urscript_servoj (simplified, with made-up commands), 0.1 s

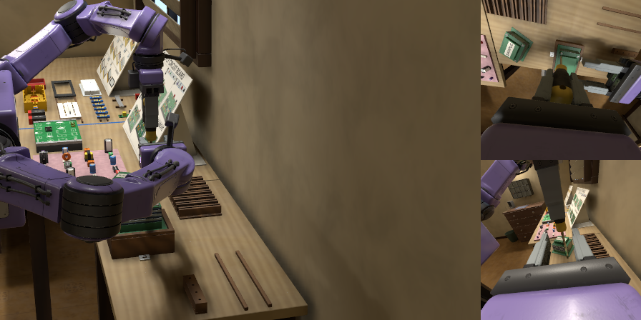R joints 94 63 76 123 16 -34 84, 420 -10 1025, 2 100 -6, 100 -2 0, 44. L joints 123 27 84 101 -21 -115 -71, 421 44 1065, 0 0 -100, -3 -100 0, 31. Torso joints 676. Base. Camera 120 -1618 1591, 28 90 -35, 96 -29 2
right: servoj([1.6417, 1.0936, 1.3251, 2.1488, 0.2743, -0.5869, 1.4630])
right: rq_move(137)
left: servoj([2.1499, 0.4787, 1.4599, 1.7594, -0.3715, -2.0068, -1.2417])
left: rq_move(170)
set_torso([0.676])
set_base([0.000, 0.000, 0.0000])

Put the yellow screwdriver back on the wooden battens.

right: servoj([1.6495, 1.0835, 1.3261, 2.1425, 0.2759, -0.5831, 1.4697])
left: servoj([2.1548, 0.4765, 1.4555, 1.7561, -0.3684, -2.0038, -1.2288])
left: rq_move(255)
set_base([0.000, 0.000, 0.0001])
